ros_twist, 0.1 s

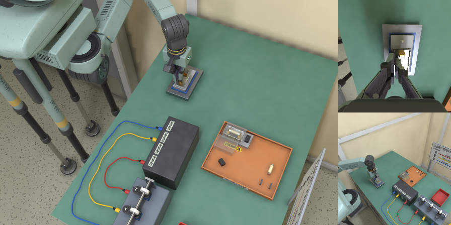R 498 140 57, 0 0 -100, 100 -1 0, 0. Base. Camera 870 -547 1118, -27 43 -86, 90 43 -7

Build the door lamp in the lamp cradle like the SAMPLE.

twist: {linear: {x: 0.000, y: 0.000, z: -0.013}, angular: {x: 0.00, y: 0.00, z: 0.00}}
gripper: {position: 0.000}
cmd_vel: {linear: {x: 0.000, y: 0.000}, angular: {z: 0.00}}
